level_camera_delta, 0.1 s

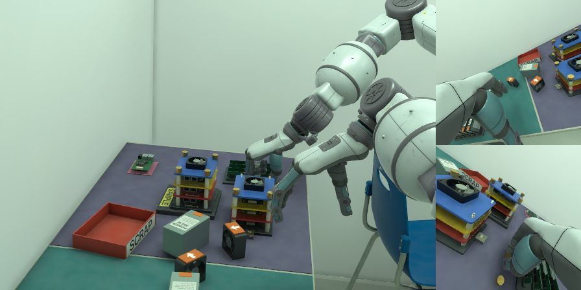R 152 674 1434, -4 100 0, -99 -4 12, 2, tips 22 43 153, 24 74 155, 9 56 78. L 215 516 1006, 0 100 0, 99 0 15, 119, tips 22 14 152, 30 -130 154, 6 -130 154. Camera 695, 2 36 93, 100 -5 0

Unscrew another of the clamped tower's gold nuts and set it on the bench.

R500501500500500500498t500503499i500497499m500500500 L500500500
